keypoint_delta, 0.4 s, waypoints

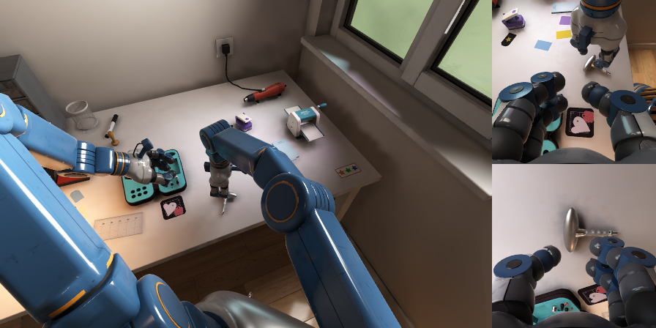R -74 680 472, 0 100 0, -15 0 -99, 28, tips 0 -26 116, 15 25 117, -15 25 117. L -221 562 445, 69 62 38, 46 3 -89, 16, tips 0 20 116, 15 -18 117, -15 -18 117. Camera 753, 0 77 64, 100 0 0

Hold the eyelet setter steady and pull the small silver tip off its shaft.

R505549502500499505501500496t500500500i500500500m500500500 L500500500499500500499500500t500499500i500501500m500501500
